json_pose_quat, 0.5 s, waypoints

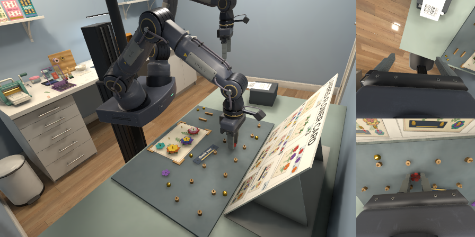R 574 -305 33, 0 0 -100, -24 -97 0, 26. L 469 162 228, 0 0 -100, 0 -100 0, 110. Base. Camera 653 -888 522, -37 76 -53, 92 36 -13
{"right": {"position": [0.574, -0.305, 0.033], "rotation": [0.000, 0.993, -0.121, 0.000], "gripper": 0.026}, "left": {"position": [0.469, 0.162, 0.228], "rotation": [0.001, -1.000, 0.000, 0.001], "gripper": 0.110}, "base": [0.000, 0.000, 0.000]}

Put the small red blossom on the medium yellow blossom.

{"right": {"position": [0.499, -0.330, 0.073], "gripper": 0.024}, "left": {"rotation": [0.001, -1.000, 0.000, 0.000]}}
